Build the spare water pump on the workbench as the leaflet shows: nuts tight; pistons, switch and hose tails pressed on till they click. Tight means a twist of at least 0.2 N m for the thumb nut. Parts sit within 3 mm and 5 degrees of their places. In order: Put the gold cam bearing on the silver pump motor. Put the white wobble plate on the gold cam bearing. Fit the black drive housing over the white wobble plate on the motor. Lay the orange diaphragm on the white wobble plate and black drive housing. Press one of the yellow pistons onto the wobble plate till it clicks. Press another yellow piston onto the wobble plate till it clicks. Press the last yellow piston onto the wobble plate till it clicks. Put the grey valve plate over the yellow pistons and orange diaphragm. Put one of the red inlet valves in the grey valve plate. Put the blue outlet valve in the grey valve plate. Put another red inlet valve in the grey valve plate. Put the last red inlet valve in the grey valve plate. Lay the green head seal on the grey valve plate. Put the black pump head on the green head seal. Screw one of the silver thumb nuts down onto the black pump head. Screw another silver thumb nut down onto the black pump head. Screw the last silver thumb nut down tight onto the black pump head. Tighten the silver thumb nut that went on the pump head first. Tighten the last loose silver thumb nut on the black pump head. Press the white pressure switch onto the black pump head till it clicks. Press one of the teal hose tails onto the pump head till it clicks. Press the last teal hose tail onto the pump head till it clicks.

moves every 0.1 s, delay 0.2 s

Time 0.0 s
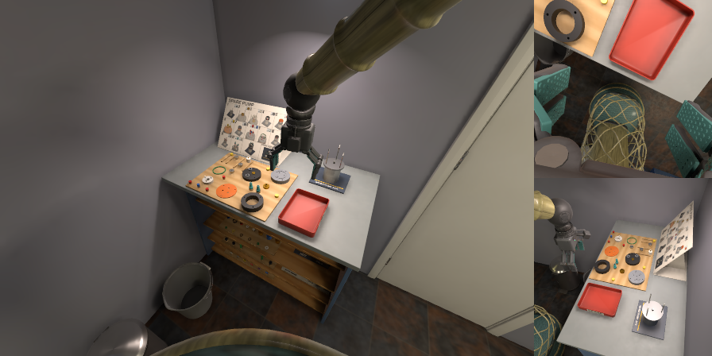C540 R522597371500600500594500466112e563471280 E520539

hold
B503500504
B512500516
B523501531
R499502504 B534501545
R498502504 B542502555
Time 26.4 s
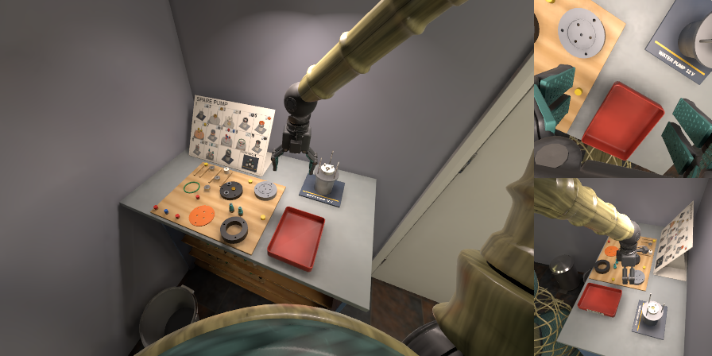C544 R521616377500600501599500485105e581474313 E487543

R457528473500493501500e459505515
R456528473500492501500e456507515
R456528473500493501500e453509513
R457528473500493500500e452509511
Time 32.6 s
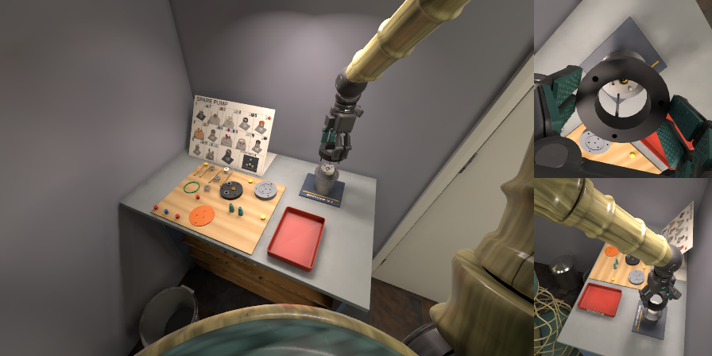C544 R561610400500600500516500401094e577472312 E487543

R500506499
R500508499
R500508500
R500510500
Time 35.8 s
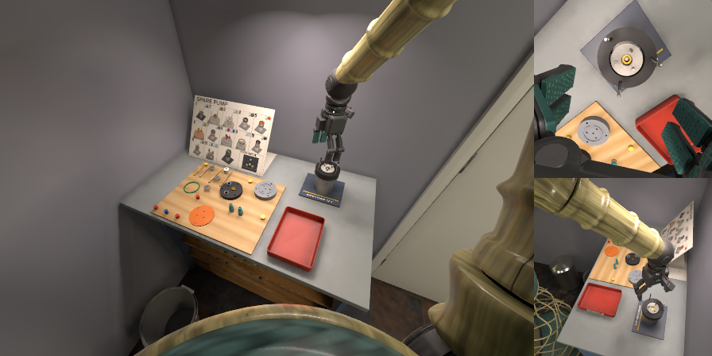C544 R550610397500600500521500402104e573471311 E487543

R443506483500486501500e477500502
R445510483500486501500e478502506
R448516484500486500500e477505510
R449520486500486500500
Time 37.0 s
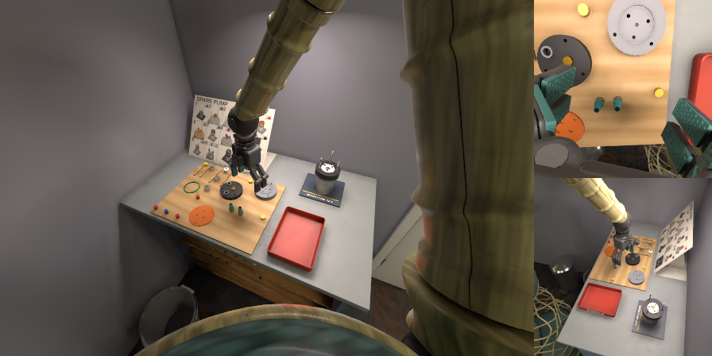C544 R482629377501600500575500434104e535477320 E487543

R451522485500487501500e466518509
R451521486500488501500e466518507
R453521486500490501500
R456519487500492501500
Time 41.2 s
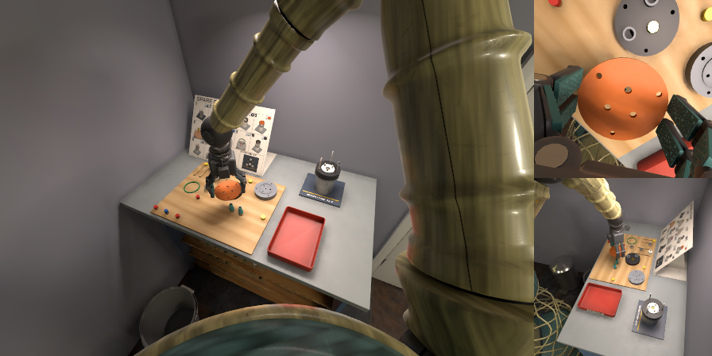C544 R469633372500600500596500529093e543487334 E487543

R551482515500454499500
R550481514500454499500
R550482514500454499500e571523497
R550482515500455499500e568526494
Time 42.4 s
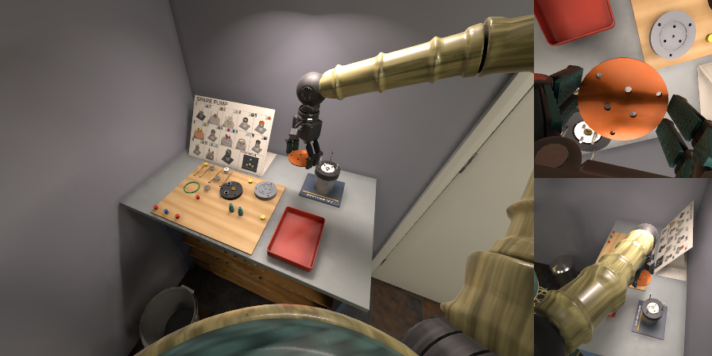C544 R534612392499600500439500579093e628514328 E487543

R539503512500478499500e526521489
R535503511500483499500
R528503509500488499500
R518501506500492500500
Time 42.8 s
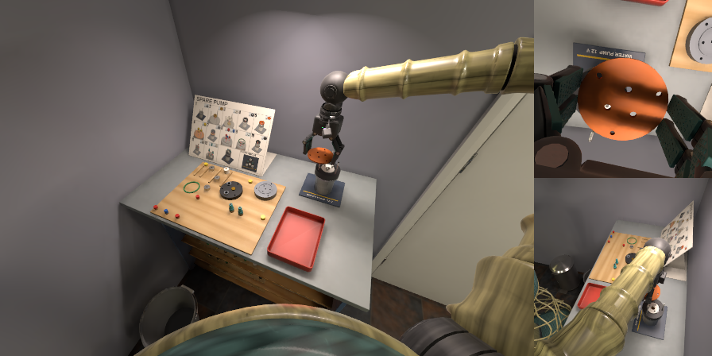C544 R552613397500600500413500550093e641524322 E487543

R510499503500495500500
R504499500
R501500500
hold
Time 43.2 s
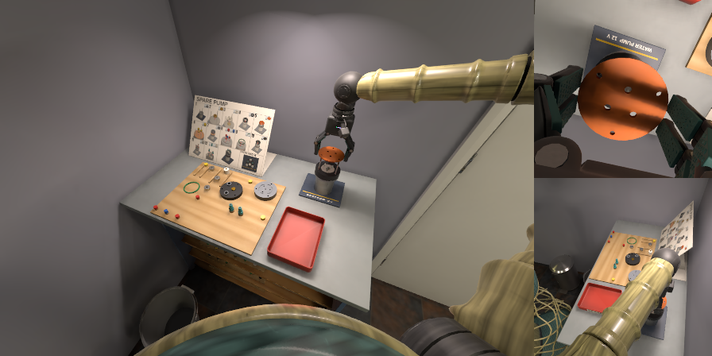C544 R561615400499600500407500537093e646529319 E487543

hold
R499502499
R499506499501500499500
R499508500
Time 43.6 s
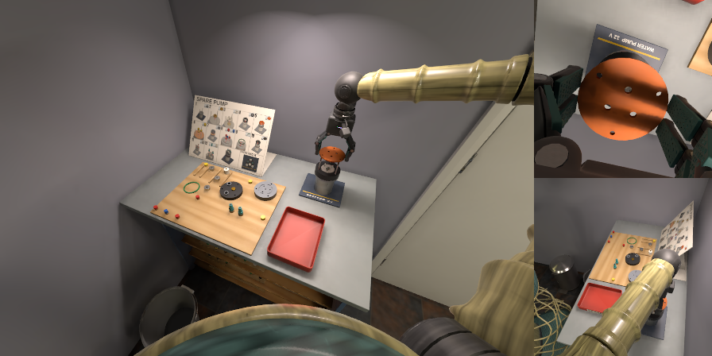C544 R561615400500600500407500537093e646528319 E487543

R499507500
R499508500
R500510499
R500511499
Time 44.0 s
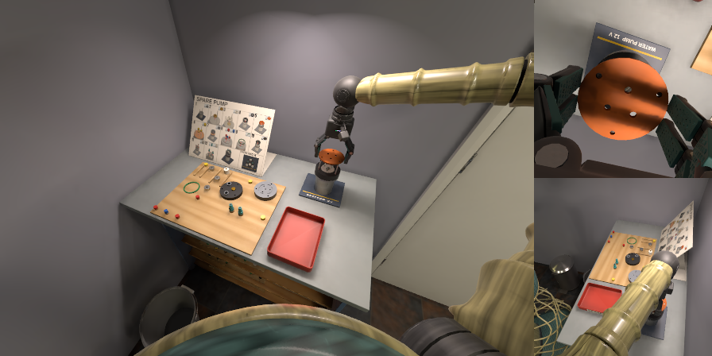C544 R561618400501600501407500537093e646529320 E487543

R500512499e501507503
R500512499
R500512500
R500512500
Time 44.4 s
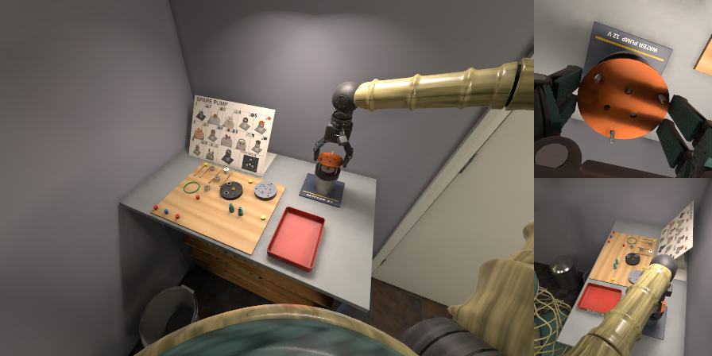C544 R561622400501600501407500537094e646530321 E487543

R500511499
R500510499
R500509499
R500508500
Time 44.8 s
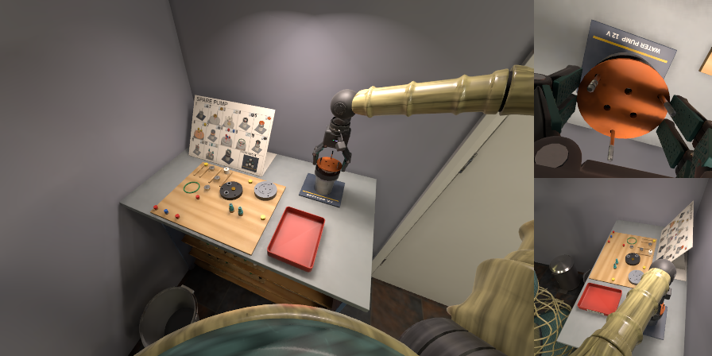C544 R561627400501600501407500537094e646532322 E487543

R500506500
R500503499
R500501499
hold
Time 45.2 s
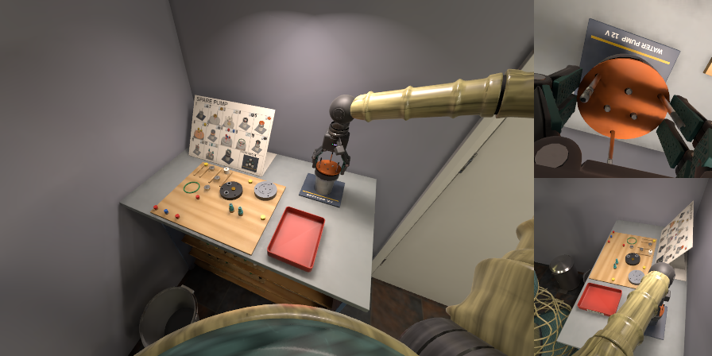C544 R561631400501600501407500537094e645533323 E487543

hold
R500500499499500500505
hold
R500500500
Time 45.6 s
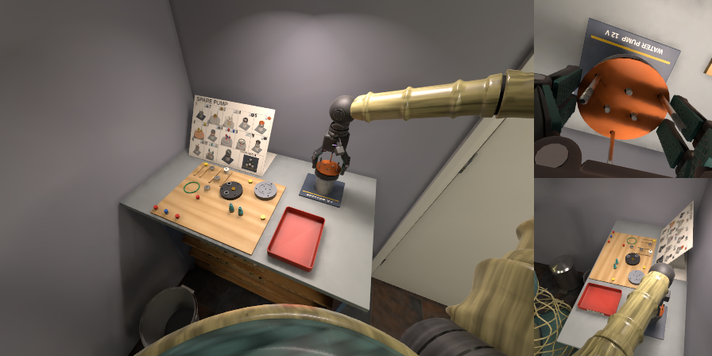C544 R561631400501600501407500537094e645533323 E487543

hold
R499496500
R499490499
R499479499e502496495
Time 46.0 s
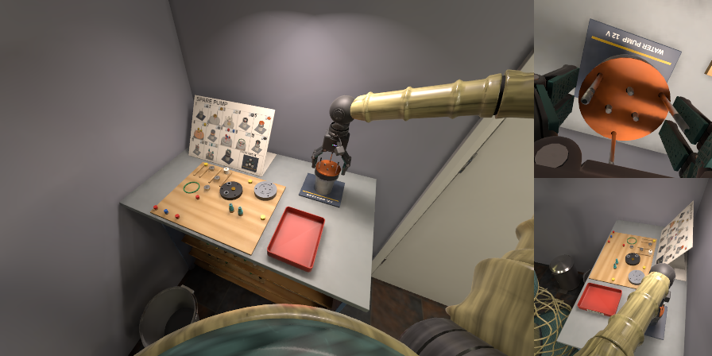C544 R561631400500600500407500537100e645533324 E487543

R499466500e503493492
R493460496500502500500e500487492
R481460490500506500500e494482495
R467469482500511500460
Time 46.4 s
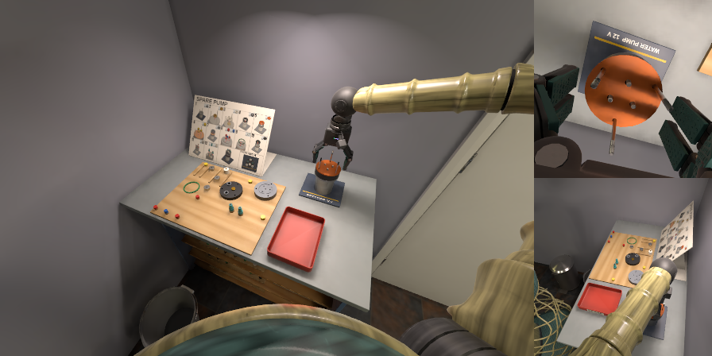C544 R561623400500600500407500537100e646531321 E487543

R455485476500516500460
R448498471499522500460e470474513
R446503471499528500460e466474515
R448510472500531500470e463475516
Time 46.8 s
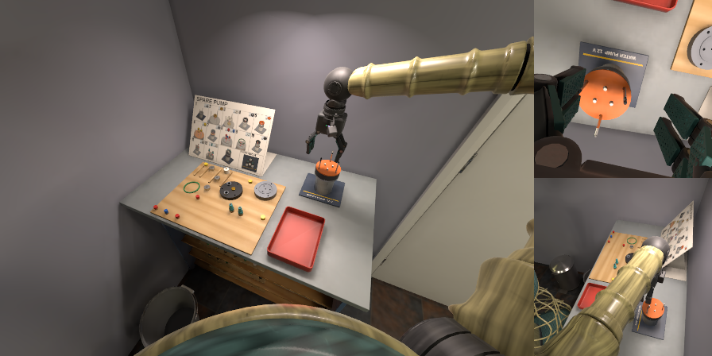C544 R548610393500600501414500551078e640521321 E487543

R453519474500530500500e461479517
R456527476500529501500e459483519
R459533478500528501500e458487521
R460536479500528501500e454489522
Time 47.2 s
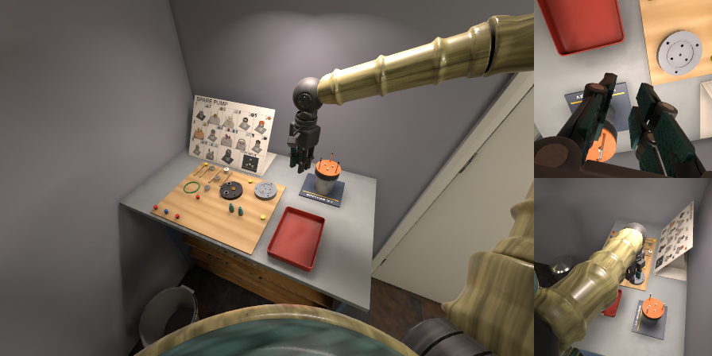C544 R527614381501600500444500583026e624510328 E487543

R460536479500527501500e450490522
R462534479500524501500e449493521
R463533479500521501500e449495520
R468530483500517501500e454498516
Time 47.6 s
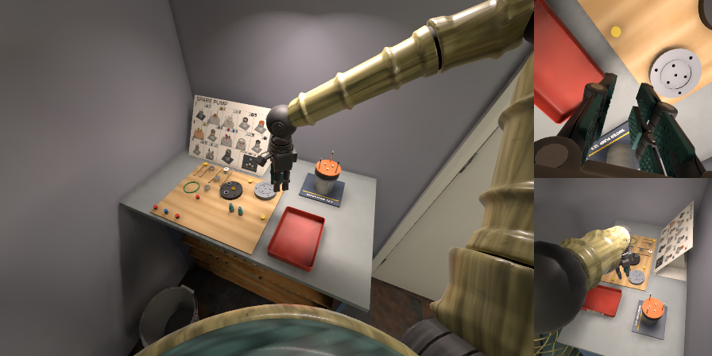C544 R510629372501600500482500598026e603505337 E487543

R474525487500513501500e461501513
R481518490500508501500e472502509
R488511493500505501500e483501506
R494506496e492501503
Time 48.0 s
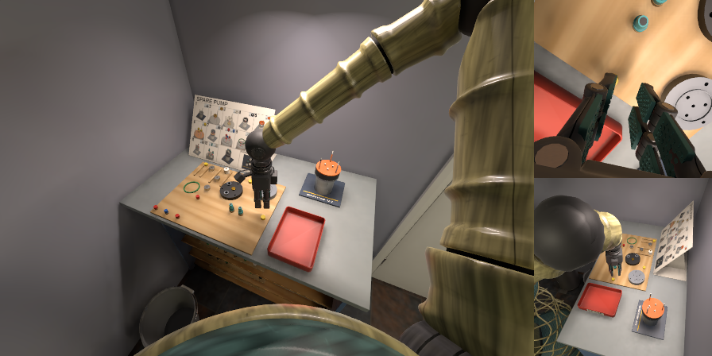C544 R496642364501600500508500600026e583503344 E487543

Re497501501
hold
hold
R500505499500502500500
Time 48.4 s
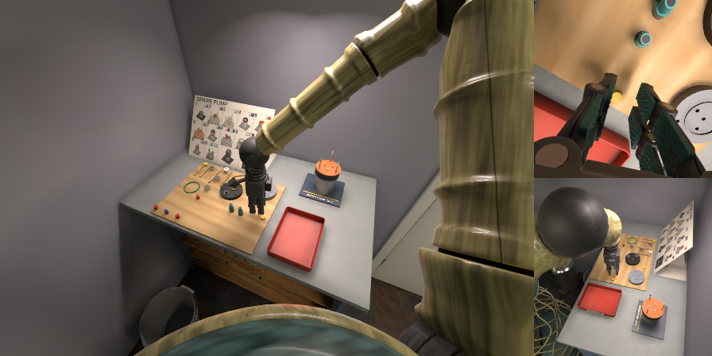C544 R493645362500600500512500599026e578503346 E487543

R500512498500504500500
R500520498500505500500e488507507
R500524498501505500500e486509509
R501520499
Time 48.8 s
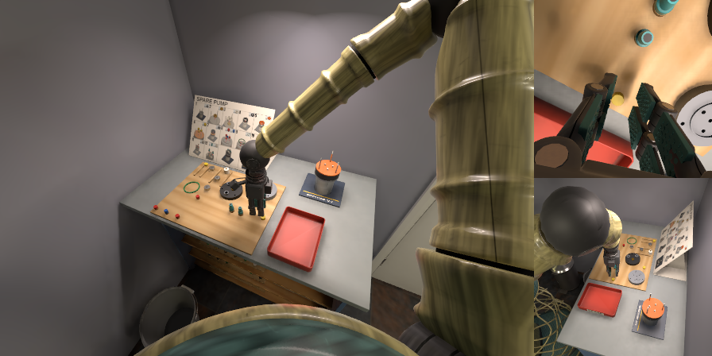C544 R493648362500600500516500599026e576504347 E487543

R500512500500501500500
R499505499
hold
R500500500
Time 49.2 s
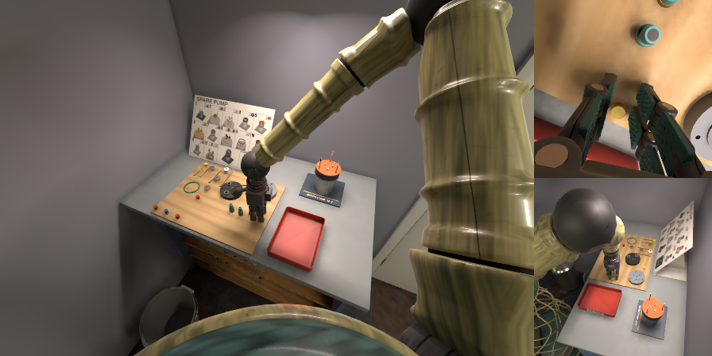C544 R493656361501600500520500598026e571507350 E487543

R500500500500500500482
hold
hold
hold
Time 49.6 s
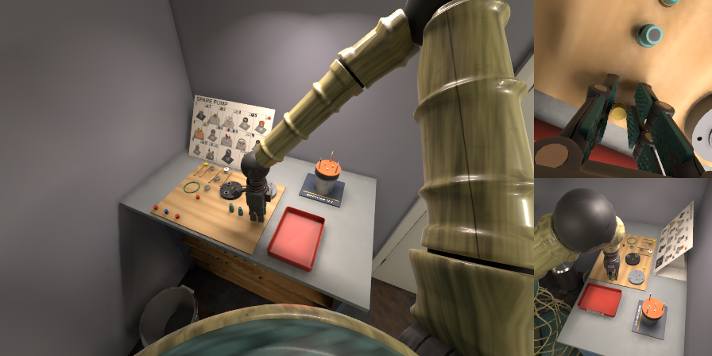C544 R493656361500600500520500598017e571507350 E487543

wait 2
R500493500
R500485500
R501472500
R505461502500501500500e525484483
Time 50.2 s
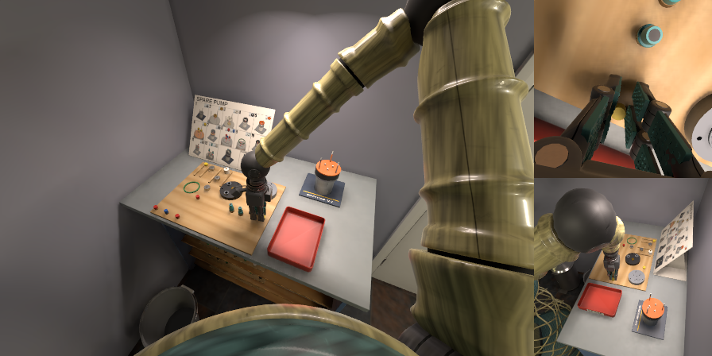C544 R493655361500600500520500598016e571507350 E487543

R517456510500507500500e538484478
R531457518500513500500e546486475
R540460524499519500500e548488473
R544464526499523500500e543489472
